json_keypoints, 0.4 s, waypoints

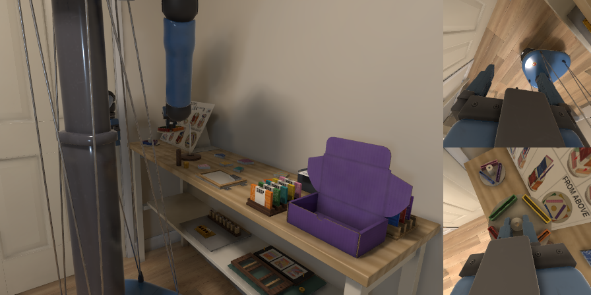R 558 133 997, 47 40 -79, 68 -73 3, 25. L 343 360 922, 0 0 -100, -10 -99 0, 94. Base. Camera -772 -723 1253, 90 38 -23, 39 -92 2
{"right": {"points": [502.2, 85.6, 1091.6, 542.6, 150.0, 996.0, 573.4, 117.0, 997.5]}, "left": {"points": [342.3, 359.6, 1041.9, 336.9, 302.9, 921.8, 348.3, 416.4, 921.9]}, "base": [0.0, 0.0, 0.000]}

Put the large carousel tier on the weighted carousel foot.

{"right": {"points": [472.0, 20.4, 1158.5, 531.7, 65.0, 1063.9, 542.2, 48.0, 1064.6]}, "left": {"points": [342.8, 359.9, 1042.0, 337.4, 303.3, 922.0, 348.8, 416.7, 922.1]}, "base": [0.1, 0.3, 0.000]}
